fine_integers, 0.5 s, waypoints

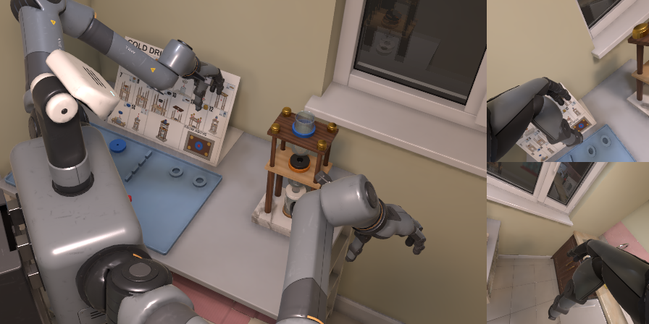R 541 -223 1336, 0 0 -100, 100 0 0, 96, tips 17 -13 122, 29 106 123, 6 107 125, -18 107 121. L 485 500 1136, 0 -1 -100, -82 -58 1, 68, tips 16 -4 124, 27 -89 125, 6 -89 125, -13 -41 66. Base. Camera -14 -780 2315, 30 62 -72, 91 -40 3
54113,-22324,133560,22228,22199,5,9600,1683,-1270,12193,2906,10597,12349,560,10700,12461,-1797,10679,12108,48543,50011,113558,27811,-14403,37,6788,1650,-423,12393,2737,-8855,12481,560,-8868,12506,-1315,-4070,6648,0,0,0

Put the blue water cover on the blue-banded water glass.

54190,-22338,133541,22231,22203,5,9600,1682,-1266,12195,2905,10593,12351,560,10697,12462,-1797,10676,12109,38761,62034,102304,30523,-7204,13,6798,1655,-433,12395,2744,-8873,12481,560,-8886,12508,-1319,-4069,6658,8,-1,-8
